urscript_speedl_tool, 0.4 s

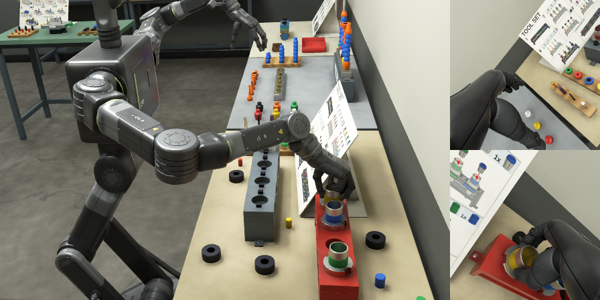R 234 695 1056, 0 100 -1, 99 0 -14, 31, tips 14 23 124, 24 68 126, 5 69 125, -10 41 57, -22 41 52. L 50 490 1757, 0 100 0, -88 0 47, 96, tips 15 12 123, 21 -106 124, 4 -106 125, -13 -107 122, -28 -104 102. Base. Camera 832, -3 46 89, 100 7 0

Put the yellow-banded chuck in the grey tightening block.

speedl(in_tool([0.000, 0.002, -0.017, 0.00, 0.00, 0.00]), a=5) # right
rq_move(212) # right
set_thumb([0.000, 0.000, 0.000]) # right
set_index([0.000, 0.000, 0.000]) # right
set_middle([0.000, 0.000, 0.000]) # right
set_ring([0.000, 0.003, -0.002]) # right
set_little([0.000, 0.000, 0.000]) # right
speedl(in_tool([-0.001, -0.002, 0.001, 0.00, 0.00, 0.00]), a=5) # left
rq_move(0) # left
set_thumb([0.000, 0.000, 0.000]) # left
set_index([0.000, 0.000, 0.000]) # left
set_middle([0.000, 0.000, 0.000]) # left
set_ring([0.000, 0.000, 0.000]) # left
set_little([0.000, 0.000, 0.000]) # left
set_base([0.000, 0.000, 0.000])
